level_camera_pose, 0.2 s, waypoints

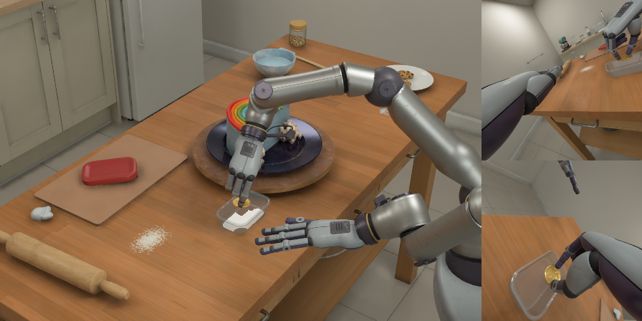R -2 1013 1387, -25 97 -4, -20 -9 -98, 8, tips 16 25 137, 24 64 138, 5 33 88, -11 28 77. L 142 986 1127, -35 93 13, 93 36 -1, 34, tips 61 -114 82, 33 -159 106, 5 -171 110, -22 -160 106. Camera 1985, 0 55 84, 100 0 0
R500753597475597496480491402008t500500500i500500500m500500500r500500500 L536746532465593513593536499034t500500500i500500500m500500500r500500500

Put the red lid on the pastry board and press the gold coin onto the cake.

R500752597475597496480491402005t500501500i500499500 L536746532465593514593536498034t499500500
